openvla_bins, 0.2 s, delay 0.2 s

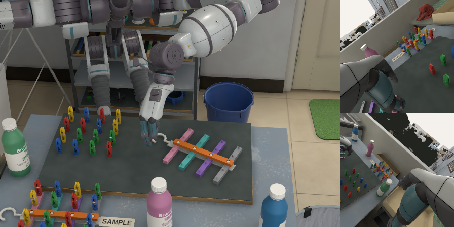R -559 -214 1677, 1 78 63, 25 60 -76, 119, tips 21 -14 152, 30 130 154, 6 130 155. L -58 65 1725, 0 78 62, 23 -61 76, 31, tips 21 -21 153, 22 -90 155, 8 -55 93. Camera 1240, -1 -78 -63

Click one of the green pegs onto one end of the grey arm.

128 128 128 128 128 128 255 128 128 128 128 128 128 128 128 128 99 128 129 129 119 118 35 128 129 128 128 132 127 128 128 128
